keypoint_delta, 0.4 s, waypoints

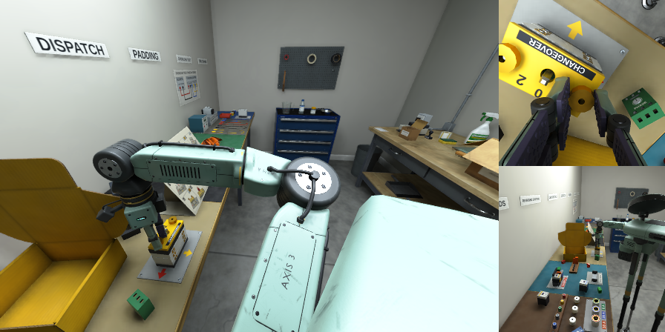R -253 405 301, 0 100 0, 42 0 -91, 23. Base. Camera 525, 0 50 87, 100 0 0

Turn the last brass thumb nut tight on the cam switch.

R499499500483499502517499499 B501500500
